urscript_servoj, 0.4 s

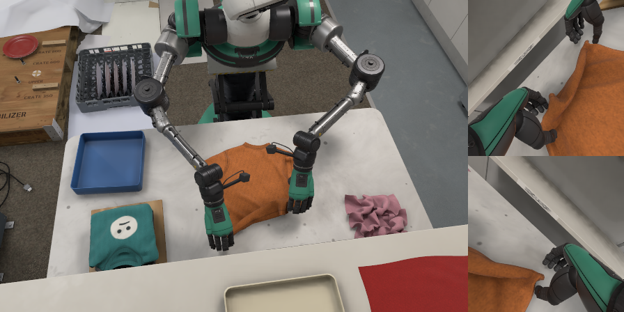R joints 97 28 -82 62 61 -53 31, 760 -143 33, 5 1 -100, 99 16 5, 44, tips 15 17 125, 21 76 126, 4 77 125, -13 77 122, -28 79 109. L joints 105 34 -95 86 63 -60 50, 665 85 36, -5 1 -100, -98 19 5, 44, tips 15 -18 125, 21 -76 125, 4 -76 125, -13 -77 121, -28 -78 110. Torso joints 122. Base. Camera 1137 -176 1093, -53 7 -85, 11 99 2
servoj([1.6854, 0.4954, -1.4261, 1.0908, 1.0671, -0.9203, 0.5385]) # right
rq_move(137) # right
set_thumb([0.015, 0.017, 0.125]) # right
set_index([0.021, 0.076, 0.126]) # right
set_middle([0.004, 0.077, 0.125]) # right
set_ring([-0.013, 0.077, 0.122]) # right
set_little([-0.028, 0.079, 0.109]) # right
servoj([1.8358, 0.5882, -1.6540, 1.5042, 1.0988, -1.0435, 0.8672]) # left
rq_move(139) # left
set_thumb([0.015, -0.018, 0.125]) # left
set_index([0.021, -0.076, 0.125]) # left
set_middle([0.004, -0.076, 0.125]) # left
set_ring([-0.013, -0.077, 0.121]) # left
set_little([-0.028, -0.078, 0.110]) # left
set_torso([0.122])
set_base([0.000, 0.000, 0.0000])

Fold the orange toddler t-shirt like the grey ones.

servoj([1.6957, 0.5021, -1.4208, 1.1036, 1.0675, -0.9293, 0.5304]) # right
rq_move(133) # right
set_thumb([0.015, 0.016, 0.125]) # right
set_index([0.021, 0.077, 0.126]) # right
set_middle([0.004, 0.076, 0.125]) # right
set_ring([-0.013, 0.078, 0.122]) # right
set_little([-0.028, 0.080, 0.109]) # right
servoj([1.8436, 0.5959, -1.6449, 1.5127, 1.1020, -1.0485, 0.8647]) # left
rq_move(133) # left
set_thumb([0.015, -0.016, 0.125]) # left
set_index([0.021, -0.077, 0.125]) # left
set_middle([0.004, -0.077, 0.125]) # left
set_ring([-0.012, -0.078, 0.121]) # left
set_little([-0.028, -0.079, 0.110]) # left
